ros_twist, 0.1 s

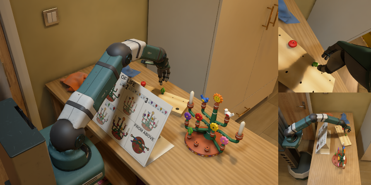R 747 233 114, -5 -7 -100, 93 36 -7, 31, tips 15 24 124, 21 69 125, 4 70 125. Base. Camera -211 -673 1015, 52 60 -60, 76 -65 1

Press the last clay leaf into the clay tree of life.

twist: {linear: {x: -0.001, y: -0.009, z: -0.162}, angular: {x: 0.00, y: 0.00, z: 0.00}}
gripper: {position: 0.025}
thumb: {thumb_x: 0.000, thumb_y: 0.055, thumb_z: 0.000}
index: {index_x: 0.000, index_y: -0.030, index_z: 0.000}
middle: {middle_x: 0.000, middle_y: -0.055, middle_z: -0.001}
cmd_vel: {linear: {x: 0.000, y: 0.000}, angular: {z: 0.00}}
